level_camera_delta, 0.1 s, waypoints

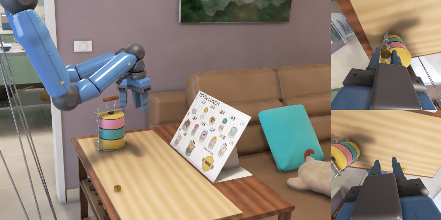R -84 462 1475, 11 99 9, 68 -1 -73, 35. L -182 525 1718, 1 100 0, -2 0 -100, 33. Base. Camera 1539, 1 31 95, 100 -3 0

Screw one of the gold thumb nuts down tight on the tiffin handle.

R500500500500500501500 L500500499499425500497 B500500500
